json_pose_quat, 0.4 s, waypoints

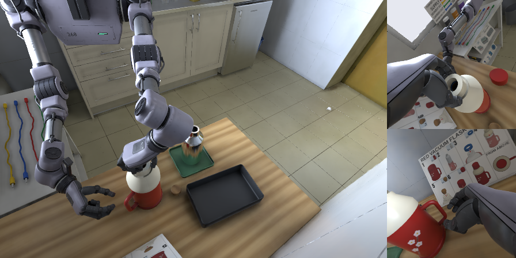R 709 66 87, 0 91 -42, 100 0 0, 28, tips 15 26 124, 22 68 126, 5 68 125, -11 40 66, -27 38 59. L 671 183 222, 0 0 -100, 11 99 0, 55, tips 15 -11 125, 24 -81 125, 5 -80 125, -12 -43 56, -28 -40 51. Base. Camera 1031 241 776, -65 18 -74, 19 98 7
{"right": {"position": [0.709, 0.066, 0.087], "rotation": [0.382, -0.597, -0.596, -0.379], "gripper": 0.028, "thumb": [0.015, 0.026, 0.124], "index": [0.022, 0.068, 0.126], "middle": [0.005, 0.068, 0.125], "ring": [-0.011, 0.040, 0.066], "little": [-0.027, 0.038, 0.059]}, "left": {"position": [0.671, 0.183, 0.222], "rotation": [0.000, 0.053, 0.999, -0.002], "gripper": 0.055, "thumb": [0.015, -0.011, 0.125], "index": [0.024, -0.081, 0.125], "middle": [0.005, -0.080, 0.125], "ring": [-0.012, -0.043, 0.056], "little": [-0.028, -0.040, 0.051]}, "base": [0.000, 0.000, 0.000]}

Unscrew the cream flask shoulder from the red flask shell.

{"right": {"position": [0.708, 0.066, 0.087], "thumb": [0.015, 0.025, 0.124], "index": [0.022, 0.069, 0.126], "ring": [-0.012, 0.040, 0.066], "little": [-0.027, 0.038, 0.058]}, "left": {"gripper": 0.070, "thumb": [0.016, -0.005, 0.125], "index": [0.025, -0.089, 0.125], "middle": [0.005, -0.089, 0.125], "ring": [-0.012, -0.040, 0.063], "little": [-0.028, -0.038, 0.057]}}
